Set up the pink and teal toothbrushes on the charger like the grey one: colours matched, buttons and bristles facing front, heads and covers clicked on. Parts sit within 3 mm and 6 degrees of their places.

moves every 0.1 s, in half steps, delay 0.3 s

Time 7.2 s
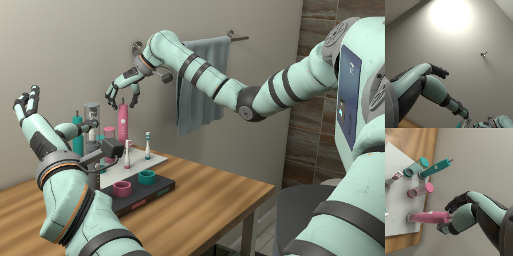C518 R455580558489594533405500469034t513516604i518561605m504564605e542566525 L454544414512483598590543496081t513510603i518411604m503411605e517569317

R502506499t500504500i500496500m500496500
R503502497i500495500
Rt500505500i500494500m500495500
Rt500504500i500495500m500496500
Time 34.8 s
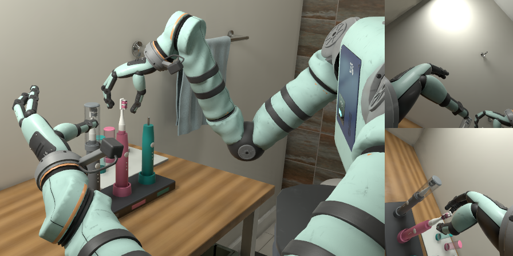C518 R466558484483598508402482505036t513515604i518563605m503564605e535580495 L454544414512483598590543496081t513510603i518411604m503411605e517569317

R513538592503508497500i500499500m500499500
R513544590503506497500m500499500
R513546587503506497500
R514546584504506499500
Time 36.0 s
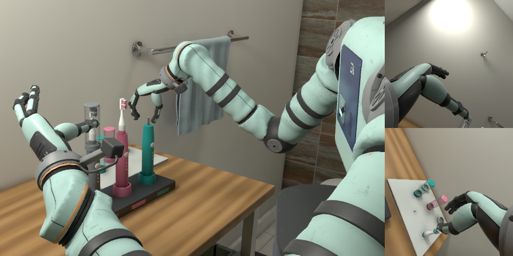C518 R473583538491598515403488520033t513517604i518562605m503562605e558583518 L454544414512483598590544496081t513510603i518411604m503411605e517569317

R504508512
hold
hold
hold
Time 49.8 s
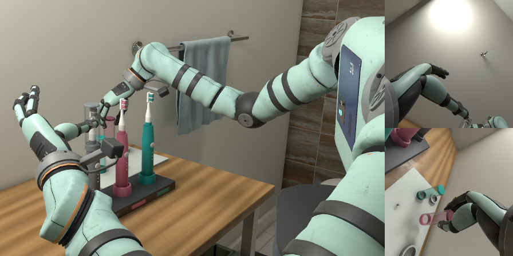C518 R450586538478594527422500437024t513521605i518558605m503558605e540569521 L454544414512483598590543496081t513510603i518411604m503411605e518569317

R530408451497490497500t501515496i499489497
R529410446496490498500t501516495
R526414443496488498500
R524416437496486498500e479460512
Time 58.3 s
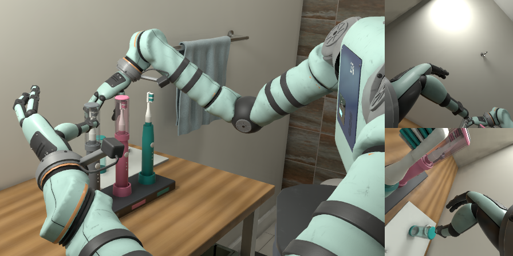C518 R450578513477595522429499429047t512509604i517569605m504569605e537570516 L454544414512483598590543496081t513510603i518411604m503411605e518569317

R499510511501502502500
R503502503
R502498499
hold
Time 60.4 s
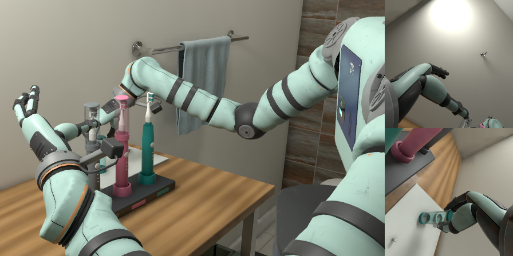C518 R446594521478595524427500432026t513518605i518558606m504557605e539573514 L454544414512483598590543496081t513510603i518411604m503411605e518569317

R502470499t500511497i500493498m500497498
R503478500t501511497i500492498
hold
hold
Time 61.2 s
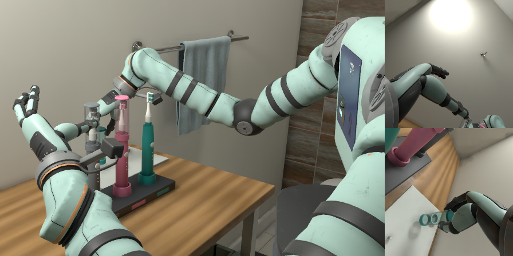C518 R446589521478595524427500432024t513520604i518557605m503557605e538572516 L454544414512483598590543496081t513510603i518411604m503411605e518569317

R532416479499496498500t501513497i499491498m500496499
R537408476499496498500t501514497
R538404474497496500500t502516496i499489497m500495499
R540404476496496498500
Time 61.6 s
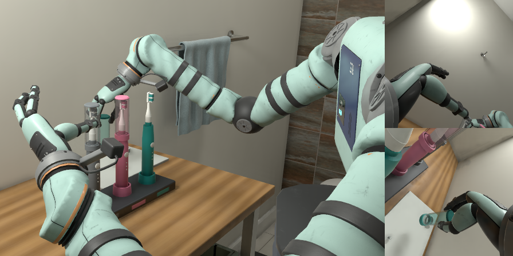C518 R450578518478595524427500431024t513520604i518557605m503557605e538571517 L454544414512483598590544496081t513510603i518411604m503411605e518569317

R538404474497494497500e488450530
R537406473497494497500e487446528
R539406472496494498500e491438533
R543408471495494497500e498434535
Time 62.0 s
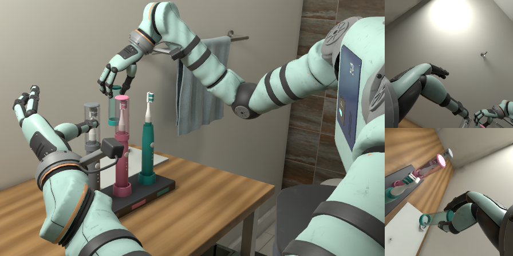C518 R458557513477595522429499429024t513521604i518556605m503557605e538564524 L454544414512483598590544496081t513510603i518411604m503411605e517569317

R550416470495492497500e502436534
R557442469496492498500e514456530
R559472471496492498500e523480525
R548490477496494498500e521494517
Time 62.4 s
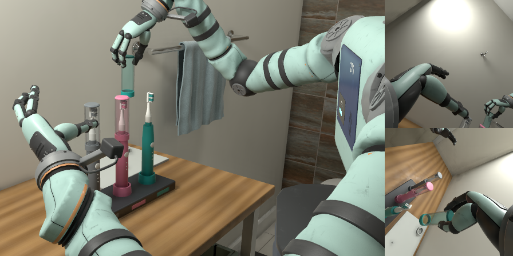C518 R467538506478596519432499426024t513521604i518556605m503557605e537551531 L454543414512483598590544496081t513510603i518411604m503411605e518569317

R534502485497496497500e516504510
R518502493
Rt501513497i499491497
R502498499499500498500t501510498i499492498m501496499
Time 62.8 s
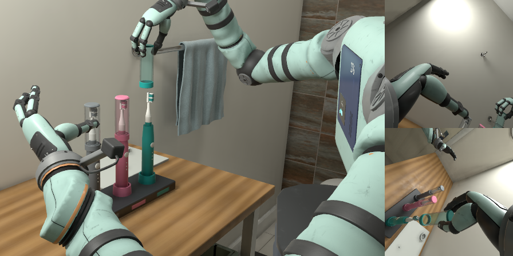C518 R478533501478596516436498423024t513521604i518556605m503557605e541545537 L454544414512483598590544496081t513510603i518411604m503411605e518569317

hold
Ri500493498m500497499
R503502497
R503508497500500503500
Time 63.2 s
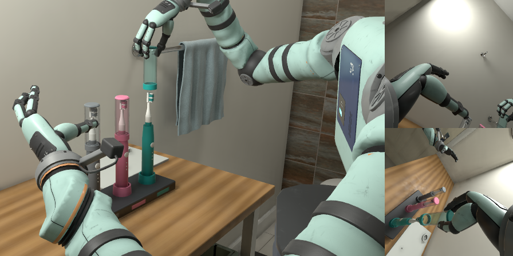C518 R479534500479597515436498423024t512520604i517556605m504557605e542545537 L454544414512483598590543496081t513510603i518411604m503411605e517569317

R502516499
R502526499
R502540499
R501554502e511552478
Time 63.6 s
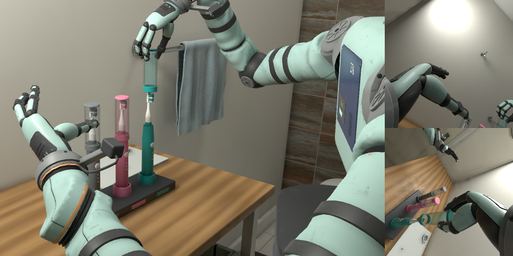C518 R479536500478596515436497423024t512520604i518556605m503557605e543547537 L454544414512483598590544496081t513510603i518411604m503411605e517569317

R501558502e513558474
R502554499e512552477
R502540499e511538481
R502526499e507524487
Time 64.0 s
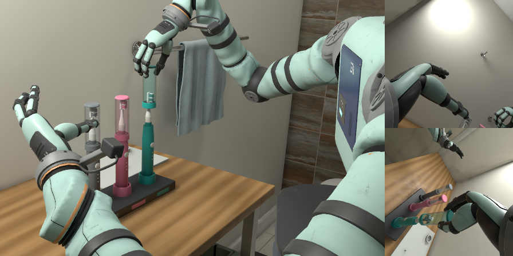C518 R479546500478596515437497423024t512520604i518556605m503557605e545555534 L454543414512483598590544496081t513510603i518411604m503411605e517569317

R503510497e504512492
hold
R503498500
hold
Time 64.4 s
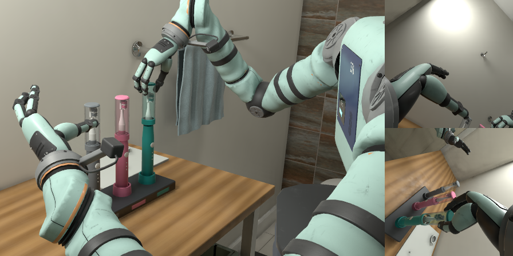C518 R478555500478596515437497423024t512520604i518556605m503557605e548564530 L454544414512483598590544496081t513510603i518411604m503411605e517569317

R502496499
R502496499503500500500
R503498497504500502500
R503500497504500502500
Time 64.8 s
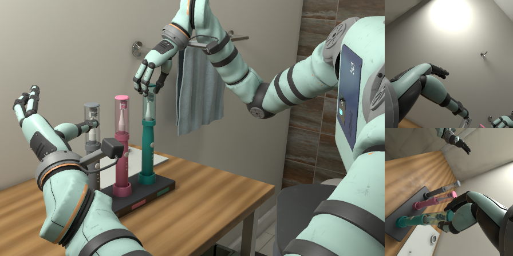C518 R479555500478596515436497423024t512520604i518556605m503557605e548565530 L454544414512483598590543496081t513510603i518411604m503411605e518569317

hold
R503502500
R503504500
R502502499
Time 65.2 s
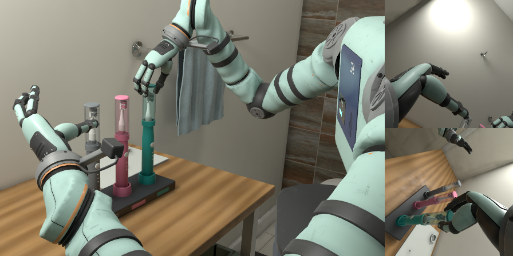C518 R479555500477596517436499423024t512520604i518556605m503557605e548565530 L454544414512483598590544496081t513510603i518411604m503411605e518569317

R502502499
hold
hold
hold
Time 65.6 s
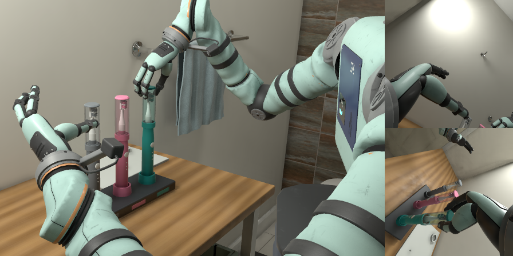C518 R479556500477596517436499423024t512520604i518556605m503557605e548565530 L454544414512483598590543496081t513510603i518411604m503411605e518569317

R502498499t501516496i499490497m501495498
R502502499t502518495i499488497m501494498
R503506497t502520494i499487496m500493497
R503508497
R503512500
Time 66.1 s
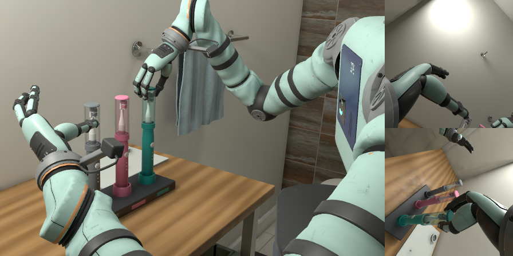C518 R478557500477596517437499423024t512520604i517556605m504557605e549566529 L454544414512483598590544496081t513510603i518411604m503411605e518569317

R503514500t502521494i500487496
R501516502t503523493i500485496m501492498
R500518503t504526491i500484494m501492497
R498518504t504527490i500483494
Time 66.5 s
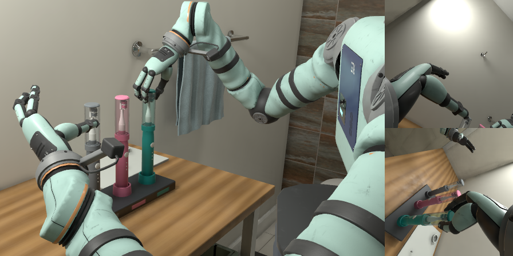C518 R479559500477596517436499423023t512520604i517555605m503556604e549568529 L454543414512483598590544496081t513510603i518411604m503411605e518569317

hold
hold
hold
R498506504e498508494
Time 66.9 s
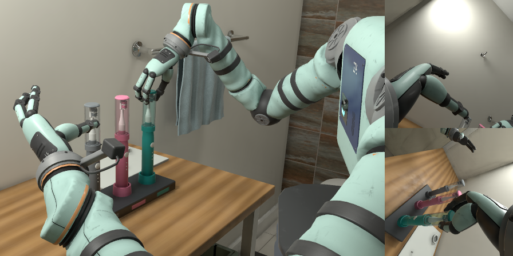C518 R479559500476596518436498423022t511521604i518555605m503556604e550568528 L454543413512483598590544496081t513510603i518411604m503411605e517569317

R500496503e495500497
R500494503499504498500
R501492502500508500500
R504494499500512500500
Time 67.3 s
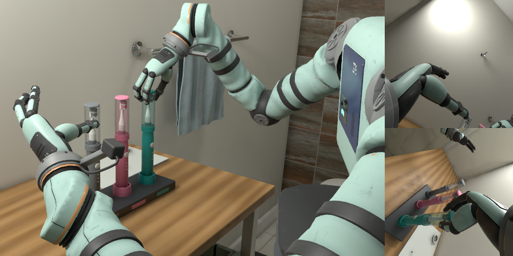C518 R479559500477596517436499423022t511522604i519554605m503557604e549569528 L454544414512483598590543496081t513510603i518411604m503411605e517569317

R503494497500516500500t503523493i498486496m501491498
Rt502518495i498489497m501493499
Ri498488496
hold
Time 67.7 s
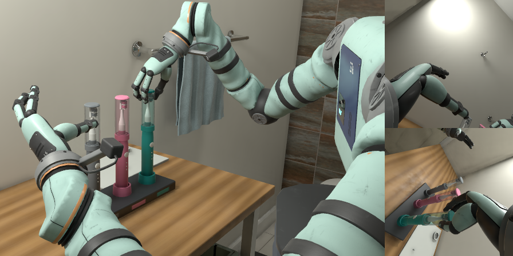C518 R478559500479596519431499428022t512522604i519555605m503557605e549568528 L454544414512483598590543496081t513510603i518411604m503411605e517569317

Rm500493497
hold
Rt501515496i499491497m500495498
Rt500505499i500497499m501498500
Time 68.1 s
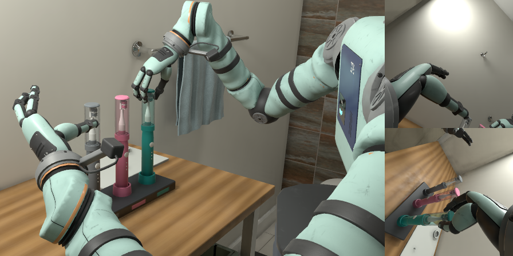C518 R478558500479596519429499430023t511521604i518555605m503557605e549567529 L454544414512483598590543496081t513510603i518411604m503411605e518569317

R503494500t500499500i500501500m501501500
Rt500499500i500501500m500502500
Rt500499500i500502500m500502500
R502494499t500498500i500502500m500503500
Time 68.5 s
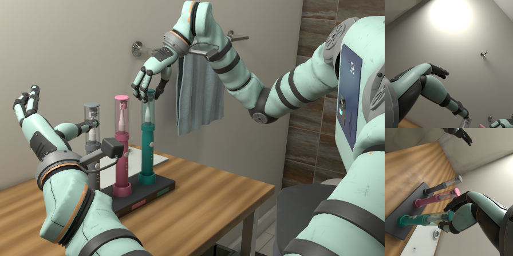C518 R478558500479596519429499430024t511520604i518556605m503557605e549567529 L454544414512483598590544496081t513510603i518411604m503411605e518569317

Rt500495500i500506500m500505500
Rt501491500i500511500m500510500
Ri499510500m500508500
hold
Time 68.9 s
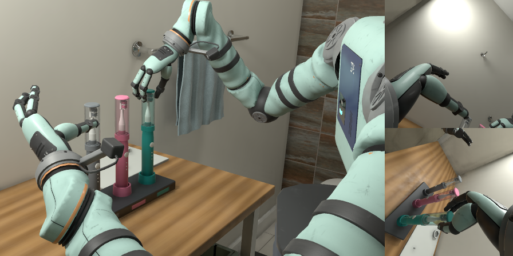C518 R478558500479596519429499430029t511518604i518558605m503560605e549567529 L454544414512483598590544496081t513510603i518411604m503411605e518569317

hold
R509474498
R519454495
R552454489e515464534
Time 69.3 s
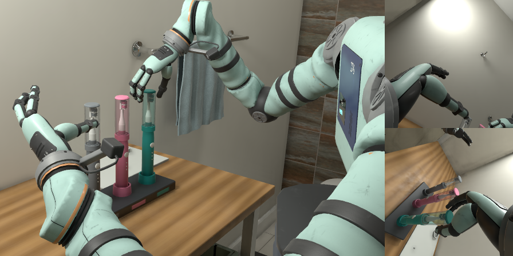C518 R478558500479596519429499430047t512510604i518569605m503569605e549567529 L454544414512483598590543496081t513510603i518411604m503411605e518569317

R586460485e541468541
R591468486e549470542
R582476488e546470535
R562482491e536478525
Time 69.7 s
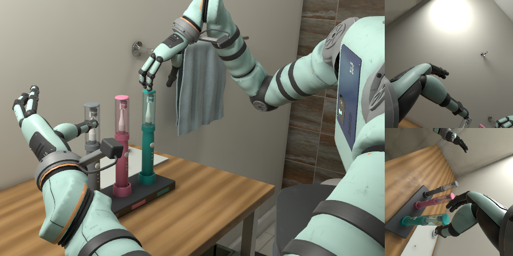C518 R486550499479596520429499430047t512509604i517569605m503569605e550561534 L454544414512483598590543496081t513510603i518411604m503411605e518569317

R541486493
R522494495
hold
hold
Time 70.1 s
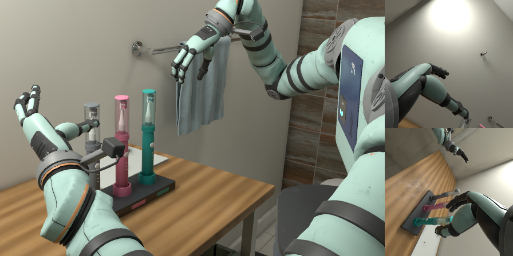C518 R502545496478596520429498430047t512509604i517569605m503569605e560555542 L454543414512483598590544496081t513510603i518411604m503411605e517569317

hold
R484500503
R461504506501496502500
R439508508503492500500e453524471
R426512510503490500500e444528463
